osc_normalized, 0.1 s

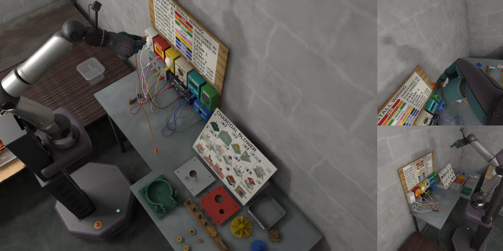R 467 -151 756, 81 17 -56, 20 -98 0, 1, tips 17 35 125, 16 57 126, 7 45 62, -10 43 56, -22 42 51. Base. Camera 62 -929 1634, 32 39 -87, 79 -62 1

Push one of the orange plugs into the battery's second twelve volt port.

[0.004, 0.011, 0.000, -0.004, 0.003, 0.000, 1.00, 0.000, 0.000, 0.000, 0.000, 0.000, 0.000, 0.000, 0.000, 0.000, 0.000, 0.000, 0.000, 0.000, 0.000, 0.000, 0.062, 0.099, 0.000]
